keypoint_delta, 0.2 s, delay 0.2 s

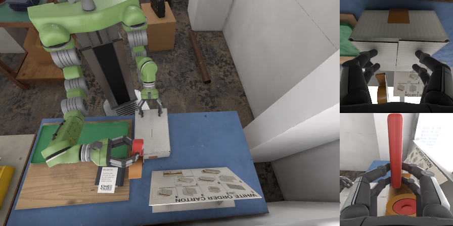R -96 592 152, 98 19 9, 10 -6 -99, 15, tips 18 -16 145, 18 15 146, -18 15 146, -18 -17 146. L -66 784 418, 5 80 -60, 100 1 9, 82, tips 18 49 146, 18 -49 146, -18 -48 147, -18 48 147. Base. Camera 1713, 5 88 47, 100 -5 0

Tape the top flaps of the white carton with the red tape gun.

R546523504507454484503455512t500527485i500460474m500461474r500542473 L500510498508500502491501501t501499500i500491500m500500500r500500500 B500500500
